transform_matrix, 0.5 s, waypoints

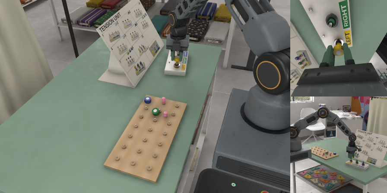R 456 -341 80, 0 0 -100, -99 -15 0, 27. Base. Camera 154 664 701, 33 -70 -63, -92 -40 -4
matrix: 0.151 -0.989 0.001 0.456 -0.989 -0.151 0.002 -0.341 -0.002 -0.002 -1.000 0.080; gripper: 0.027
base: 0.000 0.000 0.000

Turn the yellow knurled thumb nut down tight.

matrix: -0.432 -0.902 0.002 0.456 -0.902 0.432 0.001 -0.341 -0.002 -0.001 -1.000 0.080; gripper: 0.019
base: -0.001 0.000 -0.001
